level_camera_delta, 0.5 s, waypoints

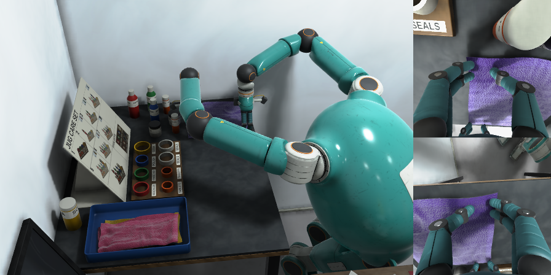R 126 1079 1459, 0 100 -4, 10 -4 -99, 27, tips 0 -23 145, 12 21 146, -12 22 147. L -83 1080 1446, 1 100 -2, -9 2 100, 27, tips 0 23 146, 12 -22 146, -12 -22 146. Base. Camera 1110, -2 61 79, 100 3 0

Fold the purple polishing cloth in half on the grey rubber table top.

R500508498500500500500t500500500i500500500m500500499 L499508501501499501501t500500500i500500500m500500500 B500500500
